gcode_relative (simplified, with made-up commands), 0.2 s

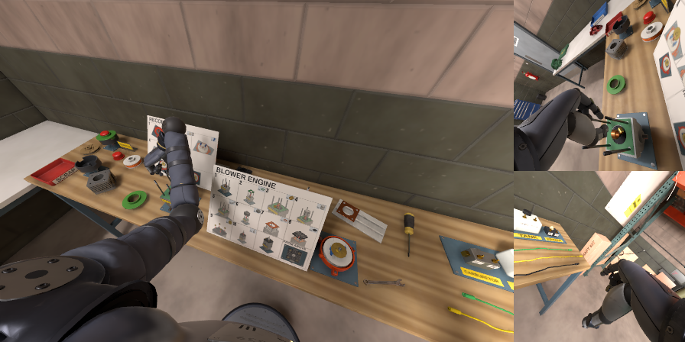R 69 -768 1056, 17 -29 -94, 47 -81 34, 62, tips 15 -6 124, 15 99 125, 6 44 74, -10 40 66, -22 40 59. L 479 516 1043, -13 -6 -99, 43 -90 0, 4, tips 16 -32 123, 16 -58 123, 6 -44 72, -10 -40 64, -21 -39 57. Base. Camera 127 22 1555, 66 19 -72, 27 -96 0

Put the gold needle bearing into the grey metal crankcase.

T1 G91 G1 X0.0 Y0.0 Z0.0 A0.0 B0.0 C0.0 S61.7
T2 G91 G1 X-3.2 Y-8.9 Z-4.0 A2.8 B-4.3 C6.6 S8.6
T2 M100 (thumb) -1.5 6.0 1.7
T2 M100 (index) -2.0 -6.5 1.9
T2 M100 (middle) 0.0 0.0 2.8
T2 M100 (ring) 0.0 0.0 2.9
T2 M100 (little) -1.1 0.0 3.1
